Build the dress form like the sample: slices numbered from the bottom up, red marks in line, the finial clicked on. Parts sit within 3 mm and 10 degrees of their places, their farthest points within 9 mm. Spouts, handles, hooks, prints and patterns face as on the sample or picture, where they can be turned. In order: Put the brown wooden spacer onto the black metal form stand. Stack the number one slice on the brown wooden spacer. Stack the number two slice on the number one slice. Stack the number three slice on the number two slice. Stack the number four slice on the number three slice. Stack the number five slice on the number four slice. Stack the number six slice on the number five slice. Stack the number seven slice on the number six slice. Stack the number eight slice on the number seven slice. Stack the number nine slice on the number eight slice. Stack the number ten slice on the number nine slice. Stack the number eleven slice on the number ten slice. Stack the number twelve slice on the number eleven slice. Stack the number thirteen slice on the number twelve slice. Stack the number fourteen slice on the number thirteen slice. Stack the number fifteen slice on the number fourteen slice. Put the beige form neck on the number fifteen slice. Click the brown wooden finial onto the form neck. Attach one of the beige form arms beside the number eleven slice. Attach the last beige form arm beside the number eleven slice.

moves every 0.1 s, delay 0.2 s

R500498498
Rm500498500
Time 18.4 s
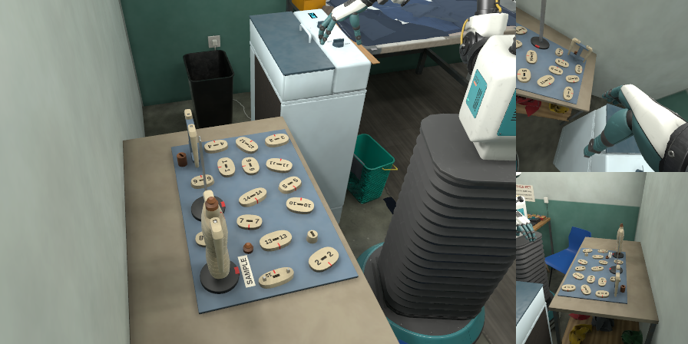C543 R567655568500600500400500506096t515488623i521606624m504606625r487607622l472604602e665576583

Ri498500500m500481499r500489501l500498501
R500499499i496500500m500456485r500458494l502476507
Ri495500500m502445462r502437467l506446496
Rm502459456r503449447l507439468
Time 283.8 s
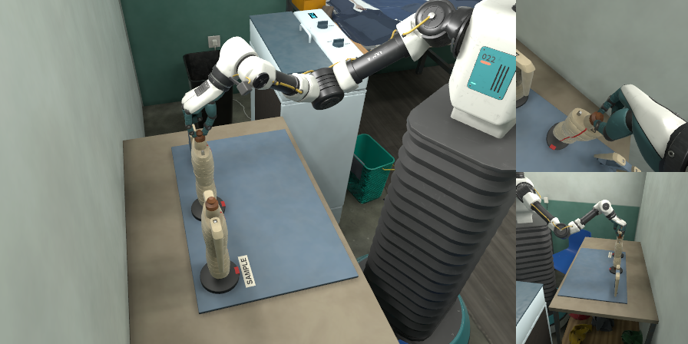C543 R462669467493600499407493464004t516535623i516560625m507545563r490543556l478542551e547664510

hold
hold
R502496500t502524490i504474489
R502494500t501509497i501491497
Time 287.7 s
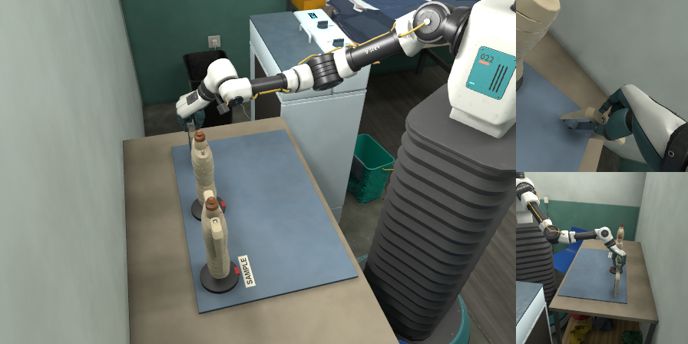C543 R448702515494596526403500475009t515529625i515563627m506543574r490540567l478540560e551662531

Ri502486495m500500497r500500497l501500497
Rm500500497r500500497
Rt502516495m500500497r500500497l501500498
Rm500500497r500500497l500500498
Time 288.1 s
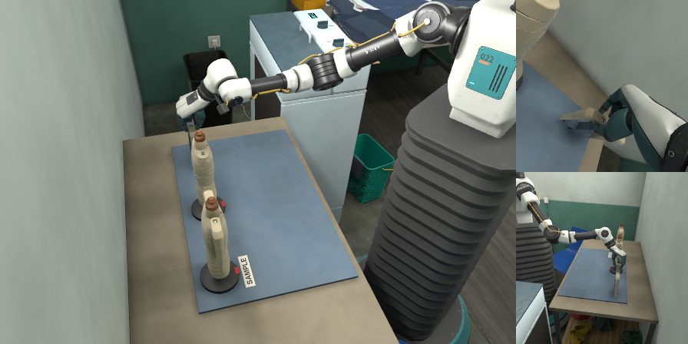C543 R448702515494596526403500475008t515530625i516562626m506543572r490540564l479540558e551662531

hold
Rm500500497r500500497l500500498
R501495500
R501489500m500500497r500501497l500501498
R501483500
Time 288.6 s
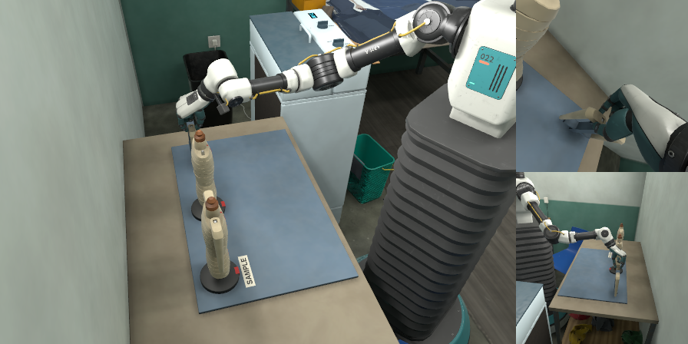C543 R448702515494596526403500475008t515530624i516562626m507544568r490540560l479540554e551662531

R501480499m500501497l500501498
R501479496
R501479490i502485495r500501499l500501499
R500480479499500500500
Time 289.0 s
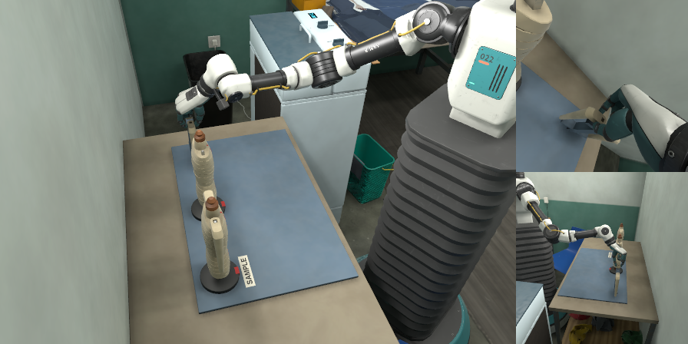C543 R447697515494596526403500475008t515531624i516562626m507544564r490541557l478541552e550661532

R498479465
R496477455499500500500r499502499
R495475449499499500500
R495474447499499500500
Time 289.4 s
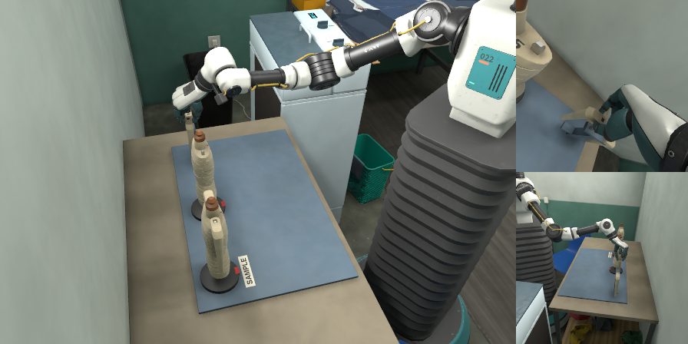C543 R447690507494597525403500475008t515531624i515562626m507545563r490542556l478542551e548660526

R496473447499500499500
R497473448499500499500
R499474447498500500500
R504477447
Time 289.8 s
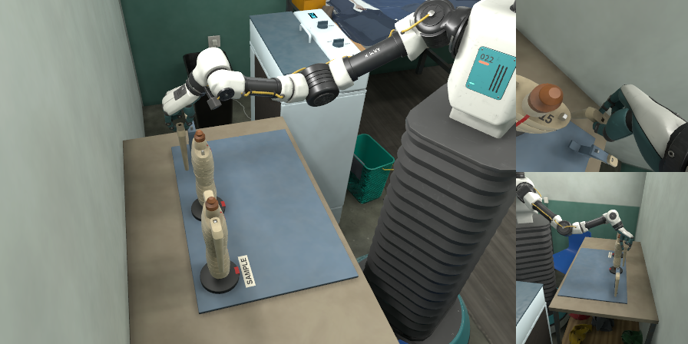C543 R444681487494597523403500474008t515531624i515562626m507545563r490543556l478542551e543658504

R510479447
R521482452
R534485462501499501500
R542492477502499501500
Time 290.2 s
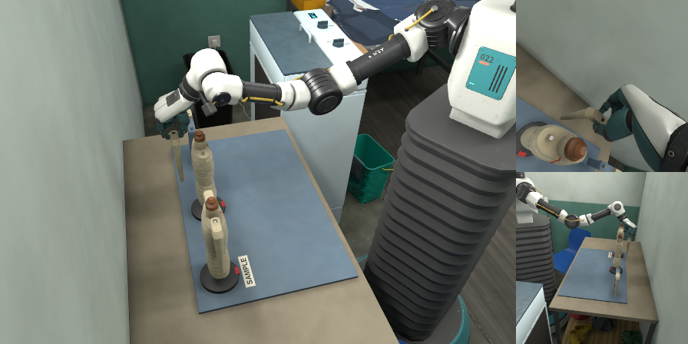C543 R445672466495598521403500474008t515531624i515562626m507545563r490543556l478542551e542651486

R544500490503499501500
R535508500503500500500
R522512504
R509510504
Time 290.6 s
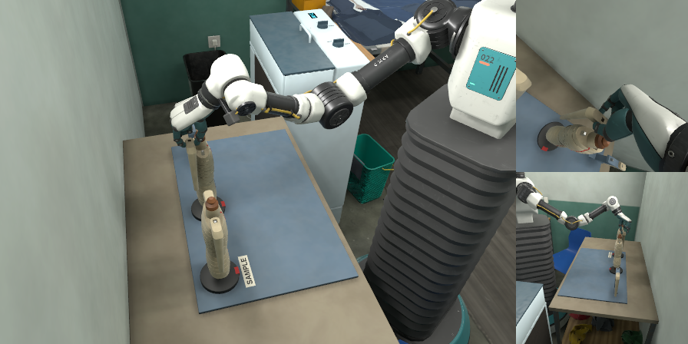C543 R459669455493597524404499473008t515531624i515562626m507545563r490543556l478542551e549659480

hold
R501500501
hold
hold
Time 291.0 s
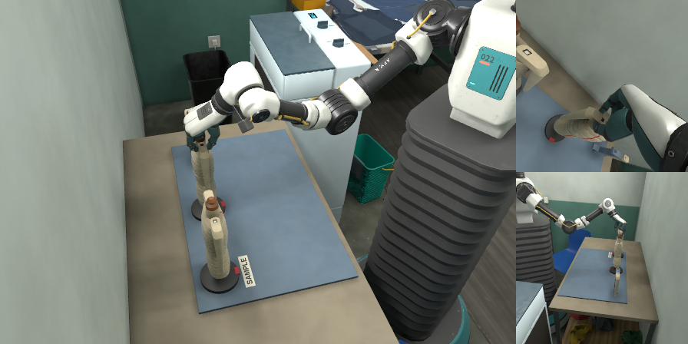C543 R464673456493597525404500473008t515531624i515562626m507545563r490543556l478542551e552665483

hold
R503501501499499500500
R503503501
R502504501499499500500
R502504500
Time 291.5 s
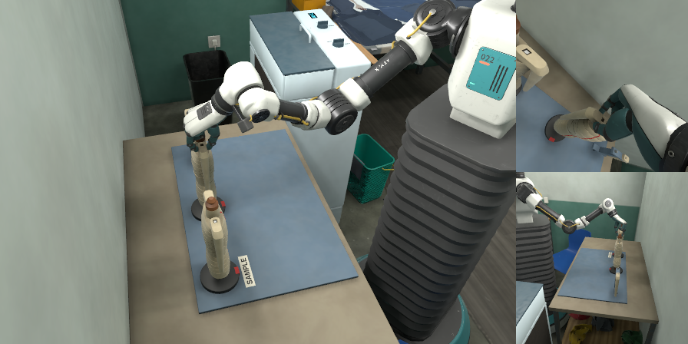C543 R464673456493597525404500473008t515531624i515562626m507545563r490543556l478542551e552665483

R502505499
R502505499
R502504499
R502504500
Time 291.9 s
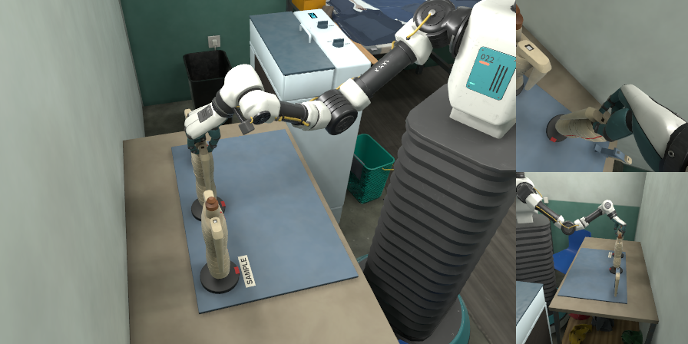C543 R465676456493597524404500472008t515531624i515562626m507545563r490543556l478542551e553666485

R502503500
hold
R501499500
hold
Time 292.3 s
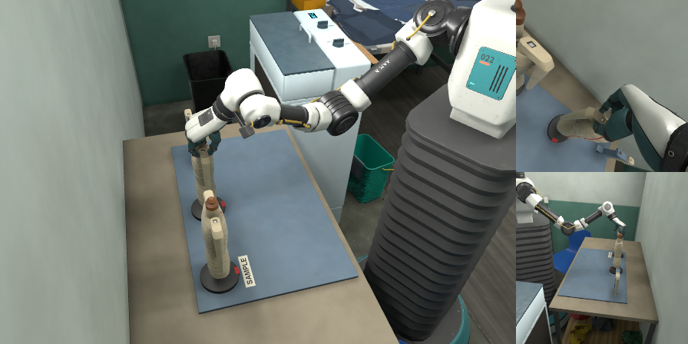C543 R465678456493597524404500472008t515531624i515562626m507545563r490543556l478542551e554667485

hold
R502499500499504500500
R502498500499509500500t501512497i502488496
R502498500500512500500t501510498i502490497
R502498500500512500500t501508498i502491497
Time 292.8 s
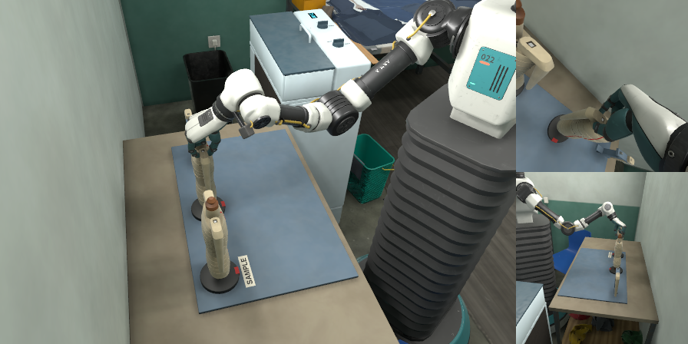C543 R465678456493597524404500474008t515531624i515562626m507545563r490543556l478542551e553667485

R502498500500512501500t501507498i501492498r500500501
R503498500500511501500m500500501l501500501
R503498500500507500500t502506498i500493498m500500502r500499502l501499501
Rt502504499i500494499
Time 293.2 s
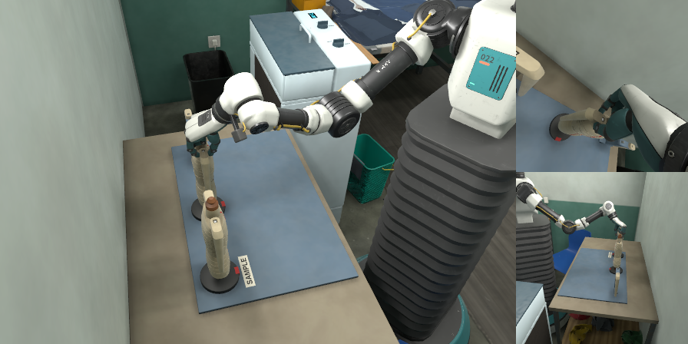C543 R465678456497597524401500488009t514530625i516563626m507545563r490543556l478542551e554666481

Rt501501500i500498500m500500499r500500499l500500499
Rt500499500i500501500
Rt500497500i500503499
Rt500495500i500504499
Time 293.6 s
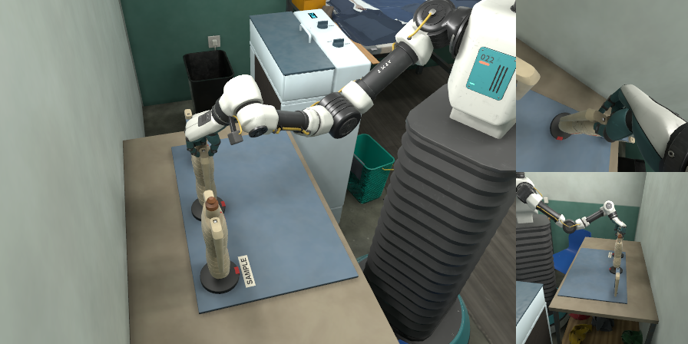C543 R465678456499597524400500496010t513530624i515564626m507545564r490542557l478541552e554665479

Rt501492500i500508499m500501503r500499504l500500503
Ri500506500m500499506l500499503
R501497500t502497500i500503500m500500506r500498507l501498506
Rm499500506l501499503
